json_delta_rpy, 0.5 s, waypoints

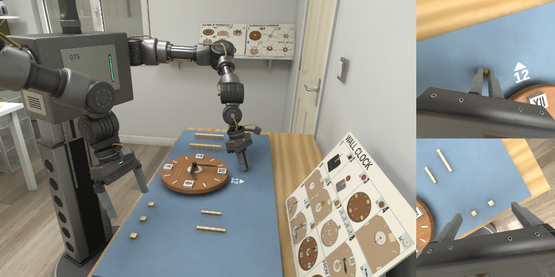R 506 -229 120, 33 2 -95, 7 -100 0, 110. L 623 247 29, 34 -5 -94, -13 -99 0, 13. Camera 1002 -639 566, -48 78 -40, 85 53 0

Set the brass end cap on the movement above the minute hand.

{"right": {"position": {"x": 0.1, "y": -0.1, "z": -0.1}}, "left": {"position": {"x": -4.0, "y": -4.8, "z": 22.5}, "grip": 0.00}}
